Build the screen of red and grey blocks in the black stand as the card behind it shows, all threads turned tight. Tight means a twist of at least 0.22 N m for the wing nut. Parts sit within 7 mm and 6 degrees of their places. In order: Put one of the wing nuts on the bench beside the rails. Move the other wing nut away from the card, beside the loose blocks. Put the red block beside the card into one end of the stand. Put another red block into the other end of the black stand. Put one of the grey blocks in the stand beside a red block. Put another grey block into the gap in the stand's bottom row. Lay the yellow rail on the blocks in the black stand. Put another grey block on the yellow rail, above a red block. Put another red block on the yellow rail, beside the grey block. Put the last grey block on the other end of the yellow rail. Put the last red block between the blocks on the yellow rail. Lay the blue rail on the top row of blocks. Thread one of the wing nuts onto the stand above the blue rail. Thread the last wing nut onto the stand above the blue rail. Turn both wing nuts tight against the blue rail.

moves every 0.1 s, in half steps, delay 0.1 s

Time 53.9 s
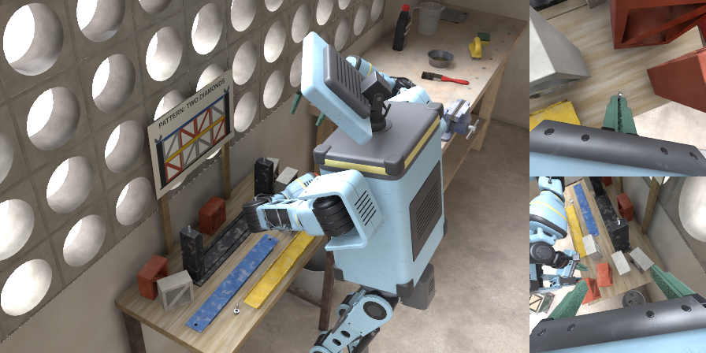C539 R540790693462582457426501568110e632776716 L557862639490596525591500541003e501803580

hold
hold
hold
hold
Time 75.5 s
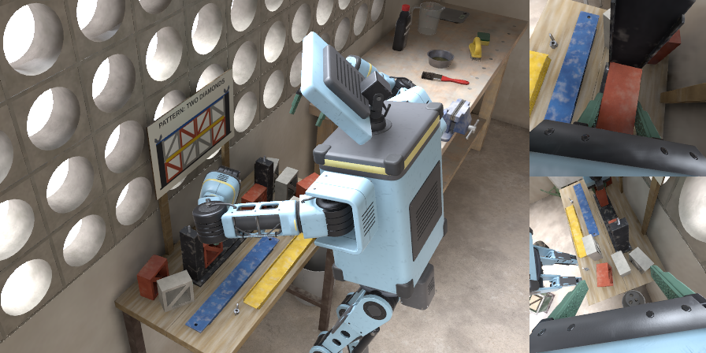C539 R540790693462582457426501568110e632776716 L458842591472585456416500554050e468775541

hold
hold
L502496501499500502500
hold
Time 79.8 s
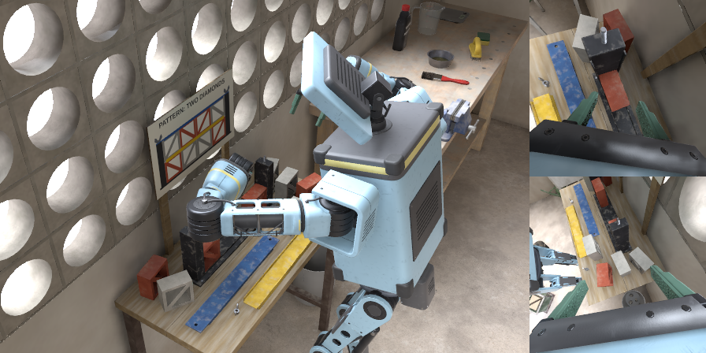C539 R540790693462582457426501568110e632776716 L461819590457589486464498593068e465757523

L502478491501538496500
L502478491502538497500
L502480491501536496500
L502482491501536496500
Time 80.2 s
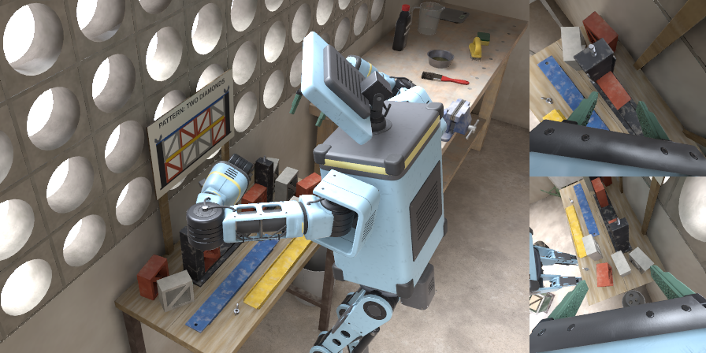C539 R540790693462582457426501568110e632776716 L461815588458591499491497600068e467755513

L502482491501538496500
L501482488501538496500
L501484488500536497500
L501484488498536496500
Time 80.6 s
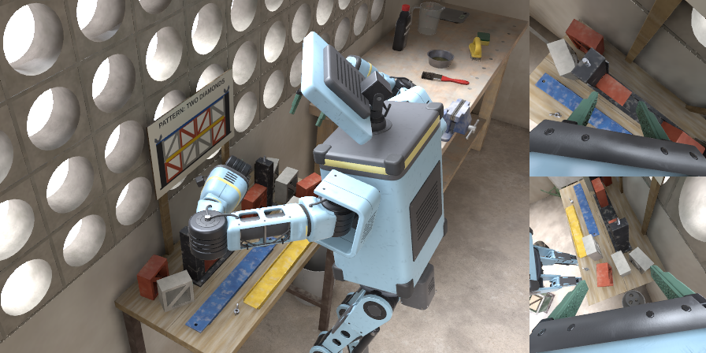C539 R540790693462582457426501568110e632776716 L462811586462592511519497598068e470754503

L500484490498538496500
L501484488500538497500
L501484486500536497500
L501484486498536496500
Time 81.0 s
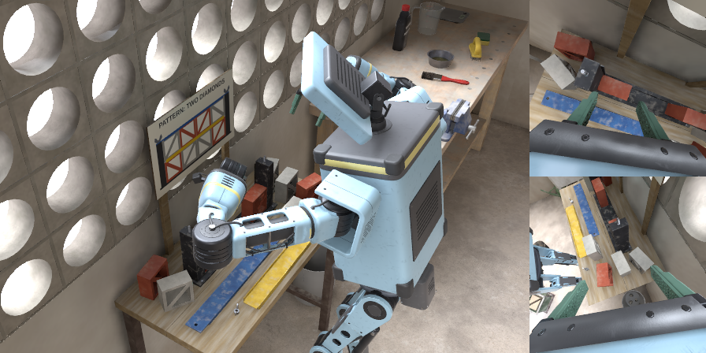C539 R540790693462582457426501568110e632776716 L462807583468593519546497589068e473753495

L500486487498538496500
L498486486498538496500
L499486484498538499500
L498484483498538499500
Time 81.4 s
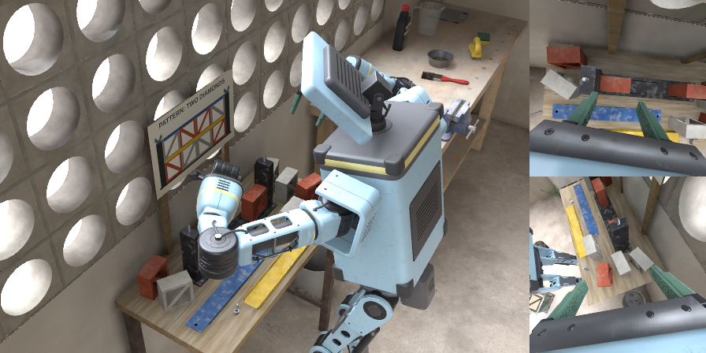C539 R540790693462582457426501568110e632776716 L462805581476594525566497575068e476753490

L498486483498538499500
L498486483498538499500
L498486480497536498500
L496486479496536499500
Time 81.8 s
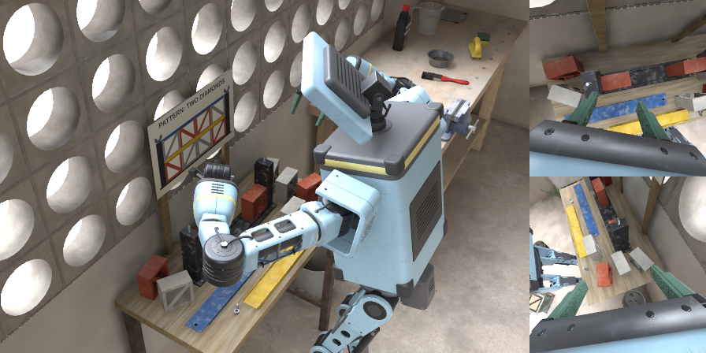C539 R540790693462582457426501568110e632776716 L461801576485594530586497550068e480753483

L496486479497538500500e511494486
L495486481497538500500e510492487
L494484478498538499500
L493484477498538499500
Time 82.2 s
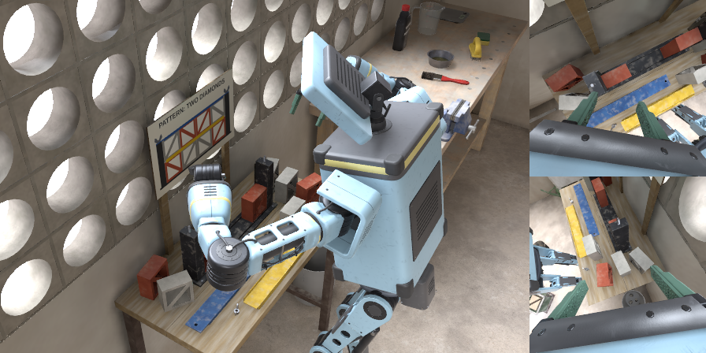C539 R540790693462582457426501568110e632776716 L460798572494595531597498524068e482752480

L491486475499538502500
L491486475499538502500
L491484473499538502500
L489484471499538502500
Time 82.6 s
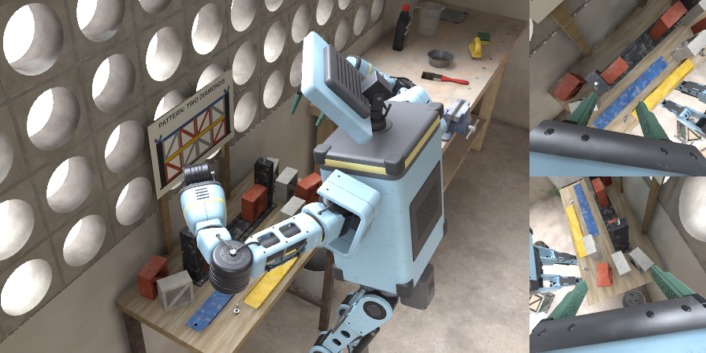C539 R540790693462582457426501568110e632776716 L459794566502595530600499496068e484752478

L487482472499536502500
L487482472499536502500
L487484475500532500500
L490490480500524500500
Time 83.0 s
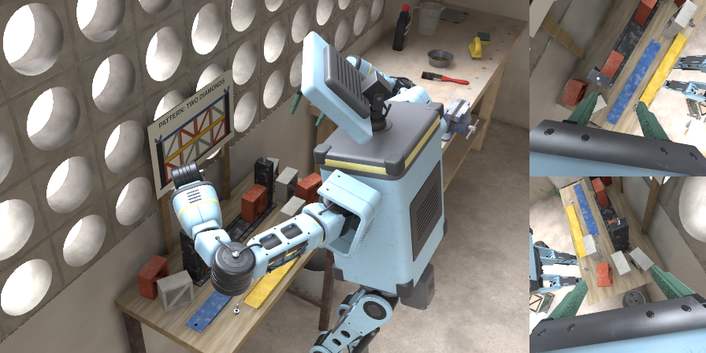C539 R540790693462582457426501568110e632776716 L456791560509595528595500469068e485752477

L496496489
L500498497500504500500
hold
hold
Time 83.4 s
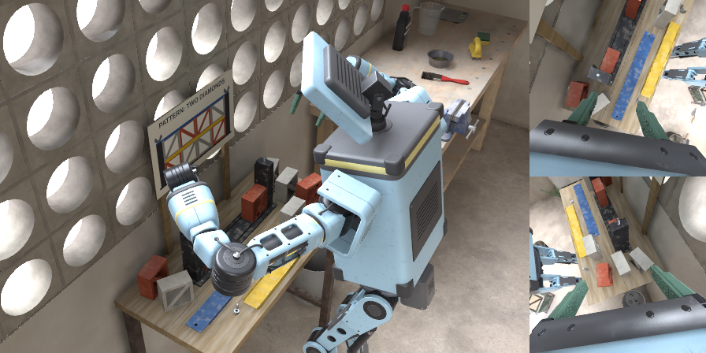C539 R540790693462582457426501568110e632776716 L455789558512595528592500461068e485752476

hold
B498504500
B496511500
B493519500
B491525501
